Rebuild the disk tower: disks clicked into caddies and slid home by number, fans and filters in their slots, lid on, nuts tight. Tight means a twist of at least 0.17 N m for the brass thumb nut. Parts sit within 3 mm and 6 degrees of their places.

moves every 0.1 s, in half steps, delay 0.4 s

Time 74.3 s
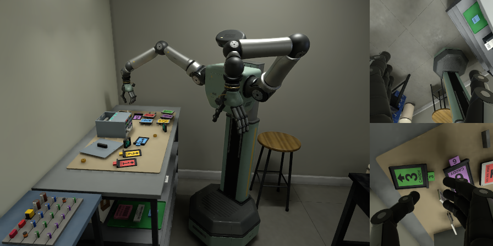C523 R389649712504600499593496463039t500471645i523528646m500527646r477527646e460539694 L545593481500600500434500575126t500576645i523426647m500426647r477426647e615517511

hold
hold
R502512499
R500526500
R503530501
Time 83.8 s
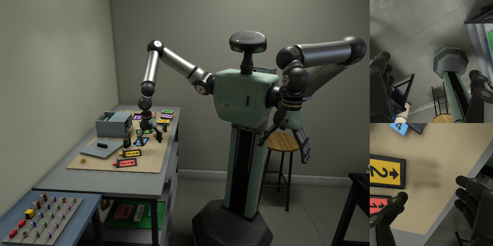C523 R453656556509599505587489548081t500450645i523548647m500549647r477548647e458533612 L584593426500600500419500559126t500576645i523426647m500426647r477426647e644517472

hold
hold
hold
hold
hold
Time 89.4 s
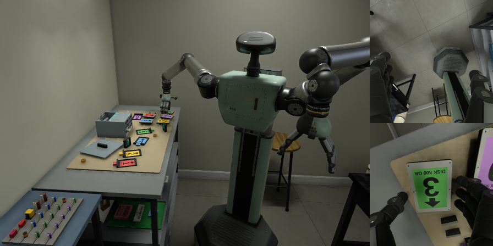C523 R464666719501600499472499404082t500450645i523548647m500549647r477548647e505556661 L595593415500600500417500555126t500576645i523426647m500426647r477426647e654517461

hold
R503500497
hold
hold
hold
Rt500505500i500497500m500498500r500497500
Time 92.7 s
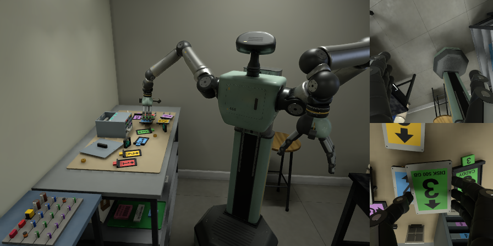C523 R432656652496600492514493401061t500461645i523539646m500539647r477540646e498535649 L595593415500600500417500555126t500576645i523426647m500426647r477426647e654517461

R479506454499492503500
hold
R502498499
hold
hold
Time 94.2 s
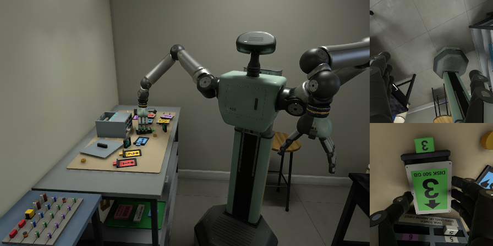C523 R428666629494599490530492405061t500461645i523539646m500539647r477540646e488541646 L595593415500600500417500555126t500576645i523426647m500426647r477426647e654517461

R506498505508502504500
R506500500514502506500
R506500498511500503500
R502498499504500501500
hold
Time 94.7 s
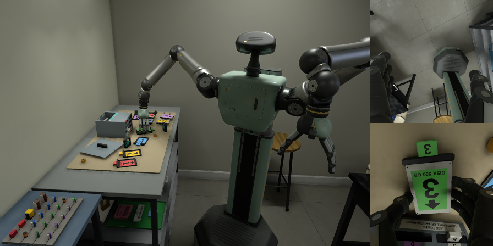C523 R429668630493599490529493405061t500461645i523539646m500539647r477540646e488542647 L595593415500600500417500555126t500576645i523426647m500426647r477426647e654517461

hold
R504498499t500513498i500492499m500493499r500492499
R506500498499500498500t500504500i500497500m500498500r500497500
Rt500499500i500501500m500501500r500501500
hold
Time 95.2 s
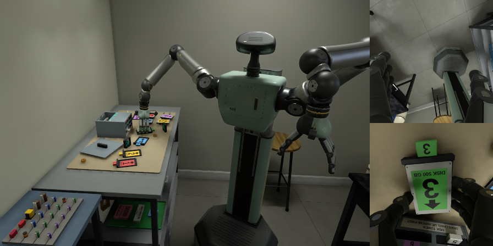C523 R429669630491600497529500404061t500461645i523539646m500539647r477540646e487541646 L595593415500600500417500555126t500576645i523426647m500426647r477426647e654517461

Ri500501500m500501500r500501500
R503496501502500499500t500499500i500501500m500501500r500501500
R503484501503500491500t500498500i500503500m500503500r500503500
R502474499505500484500t500493500i500507500m500507500r500507500
R499482498503500489500t500490500i500510500m500510500r500510500
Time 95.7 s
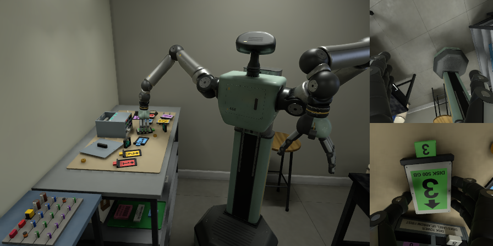C523 R430669630492600497529499404064t500458645i523540646m500540647r477541646e487542646 L595593415500600500417500555126t500576645i523426647m500426647r477426647e654517461

R502494499501500496500t500491500i500508500m500508500r500508500
Rm500504500r500504500
hold
hold
hold
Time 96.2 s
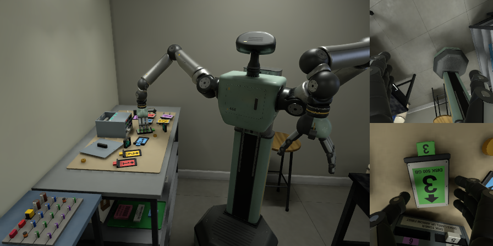C523 R430666630500600499529499404078t500452645i523548647m500548647r477548647e484541643 L595593414500600500417500555126t500576645i523426647m500426647r477426647e654517461

R502500499t500506500i500496500m500497500r500496500
R502502499t500509500i500493500m500493500r500493500
Rt500512500i500490500m500490500r500490500
Ri500488500m500489500r500489500
Rt500506500i500488500m500488500r500488500
R504500501t500504500i500488500m500488500r500488500
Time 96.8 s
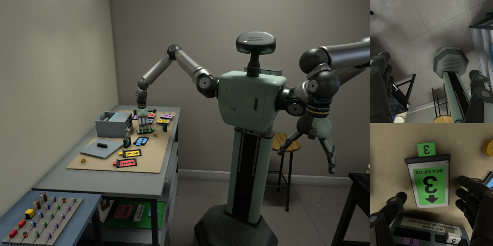C523 R430666630501600499529499404083t500449645i523550647m500550647r477550647e484541643 L595593415500600500417500555126t500576645i523426647m500426647r477426647e654517461

R509508503500498500500t500506500i500495500m500495500r500495500
R512518505t500505500i500495500m500495500r500495500
R509526503t500505500i500499500m500499500r500497500
R509534501t500505500
R507534502
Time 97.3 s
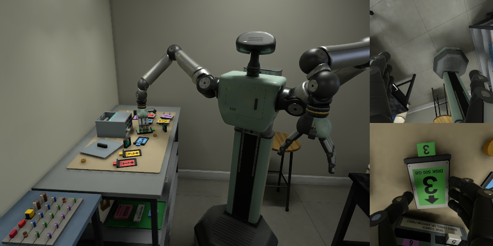C523 R430667630501600499529499404057t500460645i523534647m500535647r477535647e484541643 L595593415500600500417500555126t500576645i523426647m500426647r477426647e654517461

hold
Ri500501501
hold
R508530504t500501500i500505501m500505501r500505502
R508510504t500497500i500510501m500510501r500510502e496508501
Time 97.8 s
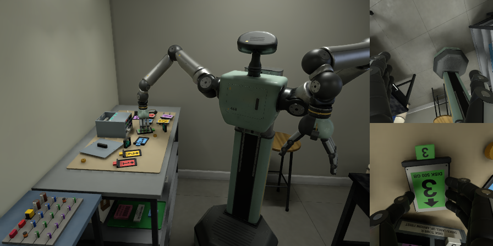C523 R431668630499600498530498404051t500462645i523531646m500531646r477531645e483542643 L596594414500600500417500555126t500576645i523426647m500426647r477426647e654517461

R512488505t500492499i500515501m500515500r500515502
R532464509501502497500t500487499i500518500m500519499r500517501
R553448517500508500500t500485499m500514499
R562472518500508500500t500490500i500507500m500507500
R550502514500506500500t500495500
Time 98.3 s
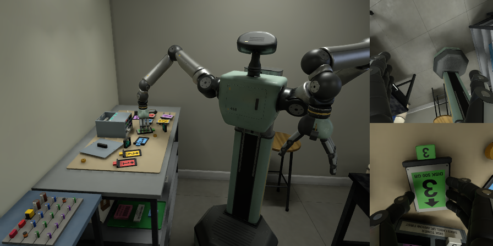C523 R431668630500600498529498404054t500462645i523534646m500534647r477534646e484542644 L595594414500600500417500555126t500576645i523426647m500426647r477426647e654517461

R525512507497504499500m500499500
R508506504m500499500
hold
hold
R503510501
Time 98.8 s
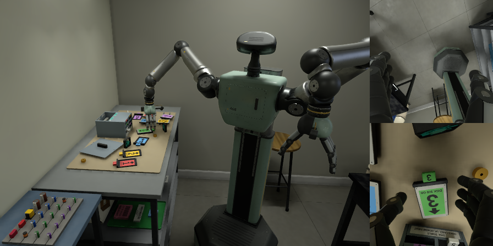C523 R443662634501600498525498403086t500448645i523551647m500551646r477550647e494535647 L595593415500600500417500555126t500576645i523426647m500426647r477426647e654517461

R501524502501498502500
R500532500
R501530502502498499500
R501518502
hold
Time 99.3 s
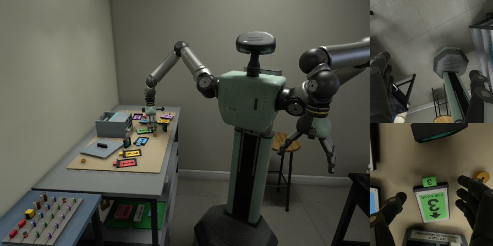C523 R444664634501600497524497403085t500448645i523551647m500551646r477550647e494536647 L595593415500600500417500555126t500576645i523426647m500426647r477426647e654517461

hold
Rt500502500i500499500m500498500r500499500
Rt500505500i500495500m500494500r500496500
Rt500509500i500492500m500491500r500492500
Rt500511500i500489500m500489500r500489500
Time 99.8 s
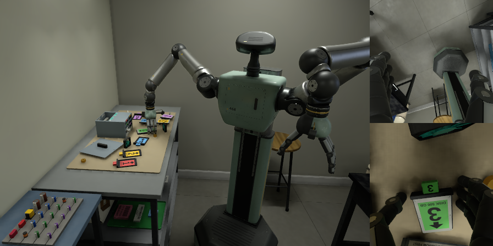C523 R443670634501600498526498403085t500448645i523551647m500551646r477550647e491540647 L595593415500600500417500555126t500576645i523426647m500426647r477426647e654517461

Ri500488500m500488500r500489500
Rt500507500i500488500m500488500r500488500
Rt500495500i500488500m500501500r500501500
Rt500495500i500488500
Ri500488500
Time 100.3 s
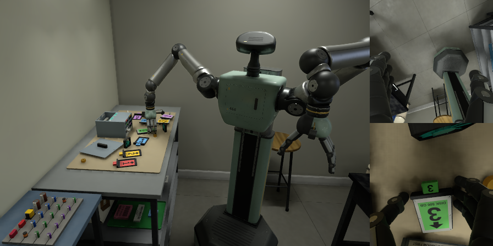C523 R443670634501600498525498403072t500454645i523544647m500543646r477544647e491540647 L595593415500600500417500555126t500576645i523426647m500426647r477426647e654517461

Rt500508500i500498499m500496500r500496499
Rt500523498i500494498m500488499r500488499
Rt500537492i500489495m500481497r500481497
Rt500537491i500487496m500479497r500479497
Rt500537490i500487497m500475496r500476496
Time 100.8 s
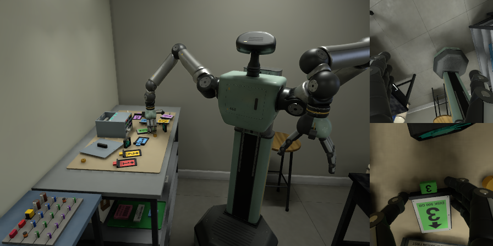C523 R443670634501600498526498403073t500451645i523528647m500542647r477543647e491540647 L595593415500600500417500555126t500576645i523426647m500426647r477426647e654517461

R502496499t500536490m500473495r500475496
R501482497m500472494
R500464494500502500500r500477496
R495444476499510503500
R488432455498518507500
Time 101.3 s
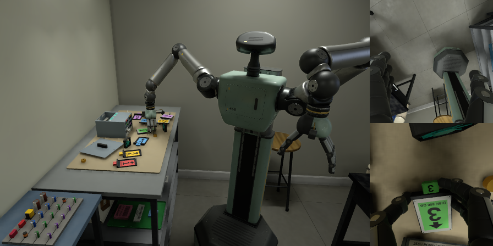C523 R443670635501600498526498403065t500459645i523519644m500542647r477540646e491539647 L595593415500600500417500555126t500576645i523426647m500426647r477426647e654517461

R485438438498522507500
R481454431498524507500
R482476441497520505500
R486492456499514503500
R495500476
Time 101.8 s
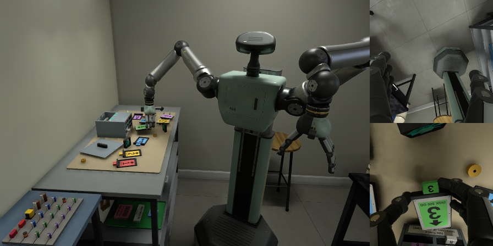C523 R442659629499600497519497402065t500459645i523519644m500542647r477539646e496534647 L595593415500600500417500555126t500576645i523426647m500426647r477426647e654517461

hold
R503496501499500503500
R504496501
hold
R500498500
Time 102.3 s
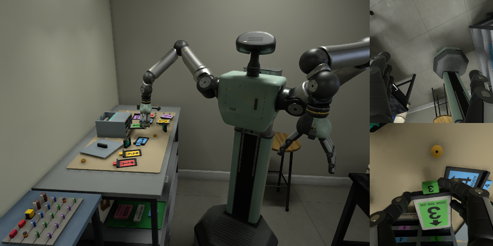C523 R437654615495600497503497400065t500459645i523519644m500542647r477539646e494534646 L595593415500600500417500555126t500576645i523426647m500426647r477426647e654517461

R490498501498498501500
R480498502
R475496501
R478496503499500503500
R488498508
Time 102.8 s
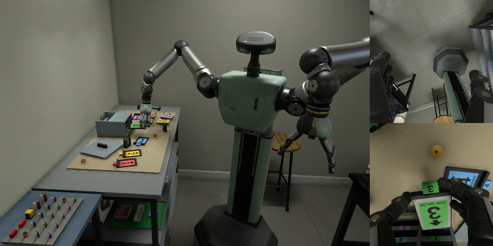C523 R437654615494600497503497400065t500459645i523519644m500542647r477539646e494534646 L595593415500600500417500555126t500576645i523426647m500426647r477426647e654517461

R497498509501502502500
R497496497500512500500
R491496486500522500500
R483498486501520502500
R480498489501514502500
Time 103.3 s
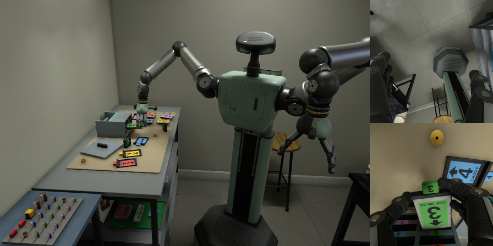C523 R432654616494600495504496400065t500459645i523519644m500542647r477539646e491536645 L595593415500600500417500555126t500576645i523426647m500426647r477426647e654517461

R488498495
hold
hold
hold
R502496499500502500500
